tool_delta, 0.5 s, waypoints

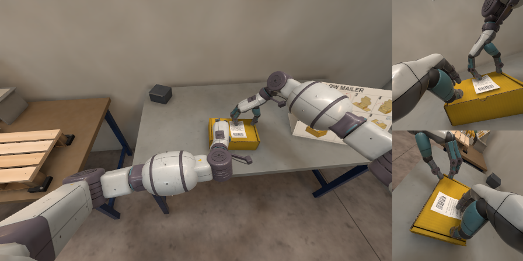R 257 593 569, 9 100 -4, -98 9 15, 60, tips 21 18 153, 29 98 154, 6 98 154. L 131 568 478, 20 77 60, 13 59 -80, 19, tips 21 -38 153, 30 -77 154, 6 -79 154. Base. Head 3 49. Camera 1497, 0 76 65, 100 0 0

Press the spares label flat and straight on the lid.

R512495509503503500503t500499500i500500500m501505503 L491501533498501501501t500501500i500499500m500502499
